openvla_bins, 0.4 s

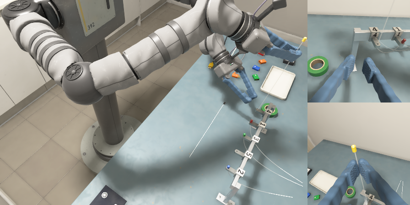R 363 -127 582, 90 30 31, -4 78 -63, 0. L 356 -19 827, 54 84 -11, -80 46 -38, 16. Camera 750, 0 -63 -78

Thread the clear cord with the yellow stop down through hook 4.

128 128 128 128 128 128 0 128 128 128 128 128 128 33
